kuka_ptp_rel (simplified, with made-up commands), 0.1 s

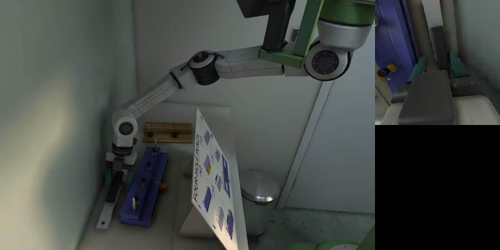R joints 0 74 -114 53 -76 49 112, 822 352 32, -2 28 -96, 89 44 10, 61. Torso joints 509. Base. Camera 303 832 769, 39 -72 -57, -86 -51 5

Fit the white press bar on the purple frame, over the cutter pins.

PTP_REL {A1 -0.02, A2 -0.04, A3 0.05, A4 -0.17, A5 0.06, A6 0.04, A7 -0.15}
GRIP(20.5)
